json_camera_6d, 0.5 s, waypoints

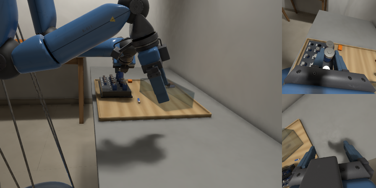R 59 -13 620, 35 86 38, -8 43 -90, 94. L -97 -118 1095, -22 29 93, 97 -1 23, 32. Base. Camera 1121, 7 -94 -32
{"right": {"position": [0.059, -0.013, 0.620], "rotation": [0.935, -0.282, -0.215, -0.077, 0.429, -0.900], "gripper": 0.094}, "left": {"position": [-0.097, -0.118, 1.095], "rotation": [-0.076, -0.957, 0.280, 0.972, -0.009, 0.234], "gripper": 0.032}, "base": [0.000, 0.000, 0.000]}

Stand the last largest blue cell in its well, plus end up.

{"right": {"position": [0.059, -0.013, 0.620], "rotation": [0.935, -0.282, -0.215, -0.077, 0.429, -0.900], "gripper": 0.094}, "left": {"position": [-0.098, -0.106, 1.099], "rotation": [-0.074, -0.957, 0.279, 0.972, -0.007, 0.235], "gripper": 0.000}, "base": [0.000, 0.000, 0.000]}
